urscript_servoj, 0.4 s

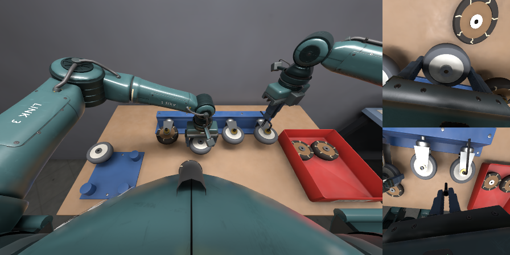R joints 99 60 -94 109 95 -92 -151, 433 -279 231, 0 0 -100, 33 -94 0, 12. L joints 91 5 -111 89 -89 69 85, 410 -40 81, 0 -1 -100, -1 100 -1, 98. Torso joints 445. Base. Head 0 50. Camera 107 0 549, 64 0 -77, 0 -100 0
servoj([1.7338, 1.0558, -1.6466, 1.8989, 1.6666, -1.6072, -2.6380]) # right
rq_move(227) # right
servoj([1.5829, 0.0887, -1.9403, 1.5617, -1.5555, 1.1963, 1.4759]) # left
rq_move(28) # left
set_torso([0.445])
set_base([0.000, 0.000, 0.0000])
set_head([0.0010, 0.8713])

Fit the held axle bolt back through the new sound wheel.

servoj([1.7342, 1.0567, -1.6463, 1.9006, 1.6667, -1.6075, -2.6371]) # right
rq_move(255) # right
servoj([1.5735, 0.0773, -1.9302, 1.4836, -1.5369, 1.2072, 1.4080]) # left
rq_move(56) # left
set_head([0.0032, 0.8708])
